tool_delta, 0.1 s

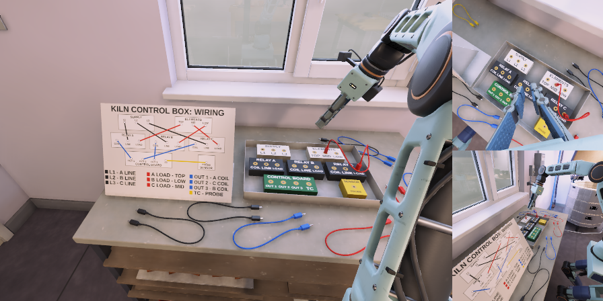R 305 362 591, -25 93 27, 73 1 68, 17. Base. Camera 588, 0 63 77, 100 0 0

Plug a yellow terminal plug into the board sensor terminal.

R553477532509502491500 B500500500
